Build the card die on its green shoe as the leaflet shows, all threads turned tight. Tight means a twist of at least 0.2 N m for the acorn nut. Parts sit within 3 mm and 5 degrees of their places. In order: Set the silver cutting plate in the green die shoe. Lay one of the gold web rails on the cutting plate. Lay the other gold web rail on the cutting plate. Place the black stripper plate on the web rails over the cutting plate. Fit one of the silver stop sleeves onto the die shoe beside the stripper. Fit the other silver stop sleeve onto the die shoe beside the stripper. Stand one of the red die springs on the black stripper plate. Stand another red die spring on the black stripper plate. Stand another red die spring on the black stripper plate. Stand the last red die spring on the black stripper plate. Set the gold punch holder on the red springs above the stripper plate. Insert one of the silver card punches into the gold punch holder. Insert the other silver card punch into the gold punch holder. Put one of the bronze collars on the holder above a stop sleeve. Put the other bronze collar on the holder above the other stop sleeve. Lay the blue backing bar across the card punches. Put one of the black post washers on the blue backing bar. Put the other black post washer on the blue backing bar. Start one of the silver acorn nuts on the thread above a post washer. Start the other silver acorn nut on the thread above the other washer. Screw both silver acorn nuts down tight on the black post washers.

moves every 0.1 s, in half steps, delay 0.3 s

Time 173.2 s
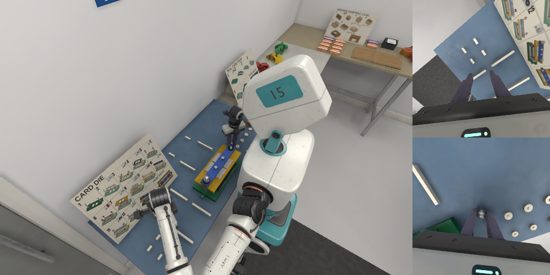C549 R542756457500600500591500541026e601679503 L465730323500600500451500587051e496678257

R493406465500454500500e470456498
R492404454500436500500e454448493
R491408446500426500500
R490414444501422498500
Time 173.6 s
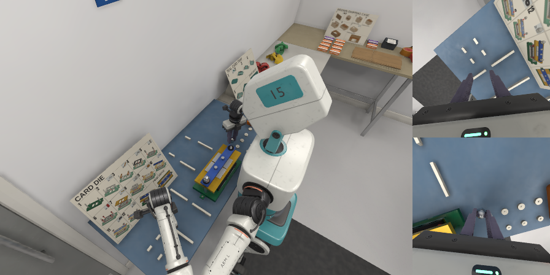C549 R541742454500600500584500554026e600675502 L465730323500600500451500587051e496678257

R490430444500422500500
R490458444498422499500
R489480445498424499500e441484480
R490494448500428500500e444490481
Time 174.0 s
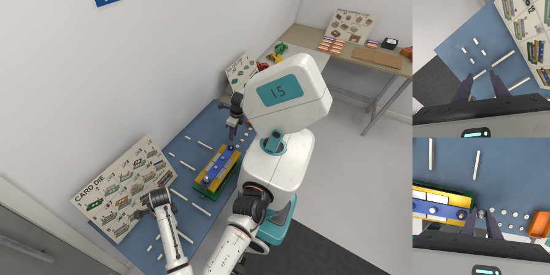C549 R539722443500600501543499590026e588664500 L465730323500600500451500587051e496677257

R492506458500442500500e453500483
R495520473500462500500e468508488
R498520486497480501500
hold
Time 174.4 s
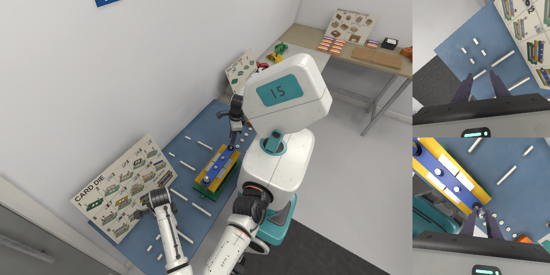C549 R537718432500600501494499600026e575660496 L465730323500600500451500587051e496677257

R500500500500498500500
hold
hold
R500506500
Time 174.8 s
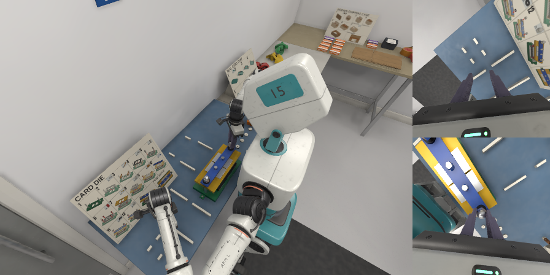C549 R536721428500600500475500597026e571662495 L465730323500600500451500587051e496677257

R500510500
R502510501
R500510500
R500510500
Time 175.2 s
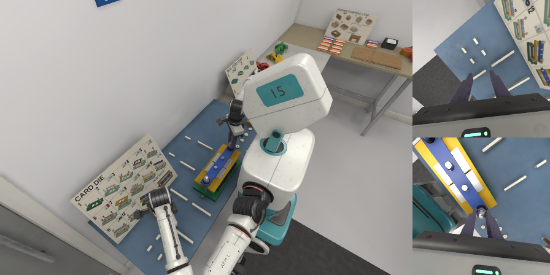C549 R536722428500600500474500597026e570662495 L465730323500600500451500587051e496677257

R500510500500504500500
R500508500501524498500
R501508498501550498500
R501508498500580500500
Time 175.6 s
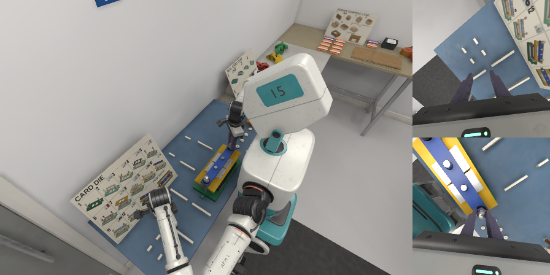C549 R536724428500600500475500597026e570663495 L465730323500600500451500587051e496677257

R501508498500602500500e507482499
R498506499499612502500e510478498
R498502499501614503500
R498502499500614500500
